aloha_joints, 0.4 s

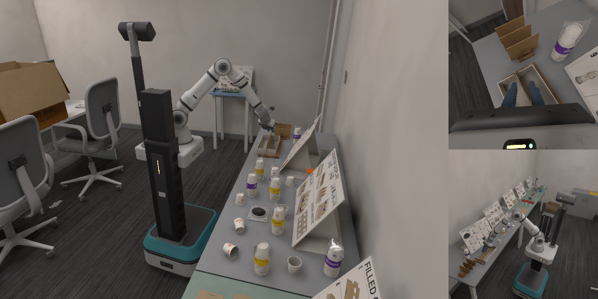R joints 63 38 107 -100 -28 -114, 429 -503 892, 61 -18 -77, -33 -94 -4, 26. Torso joints 485. Base. Camera -1353 -864 1606, 84 33 -43, 37 -93 -1
[1.103, 0.663, 1.871, -1.748, -0.486, -1.996, 0.23, 0.485, 0.000, 0.000, 0.000]

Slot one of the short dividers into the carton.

[0.955, 0.644, 1.875, -1.663, -0.185, -1.755, 0.23, 0.485, 0.000, 0.000, 0.000]
